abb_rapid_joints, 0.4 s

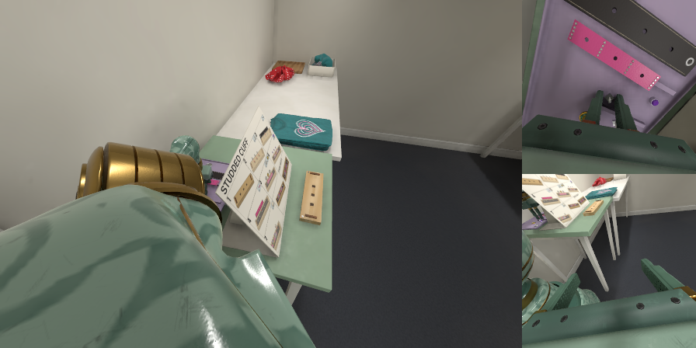R joints -39 40 11 128 -94 54 -95, 276 -215 70, 42 81 -42, 89 -45 3, 110. L joints -26 25 58 109 90 -131 -110, 141 586 16, 0 1 -100, 87 -50 -1, 22. Torso joints 331. Base. Head 60 45. Camera 109 71 570, 35 62 -70, 87 -50 0
T_ROB_R: MoveAbsJ [-38.9,40.3,11.0,128.3,-94.2,53.9,-94.7], vmax, fine, tool0;
T_ROB_R: g_MoveTo 110.0;
T_ROB_L: MoveAbsJ [-26.0,24.8,57.8,108.7,89.8,-131.5,-109.9], vmax, fine, tool0;
T_ROB_L: g_MoveTo 22.0;
Set_torso [331.1];
Set_base [0.0,0.0,0.0];
Set_head [60.1,44.6];

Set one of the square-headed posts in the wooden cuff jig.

T_ROB_L: MoveAbsJ [-26.4,25.1,57.7,109.2,90.4,-131.7,-108.9], vmax, fine, tool0;
